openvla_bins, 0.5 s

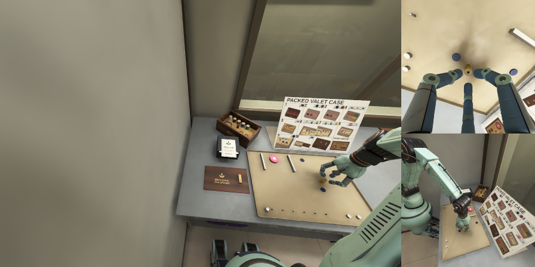R 600 203 622, -1 66 75, 14 -74 66, 25, tips 0 -21 147, 18 10 147, -18 10 147. Base. Camera 665, 0 -66 -75

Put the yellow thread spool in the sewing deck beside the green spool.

130 142 145 128 128 128 55 128 126 128 130 129 128 126 129 128 128 128 128
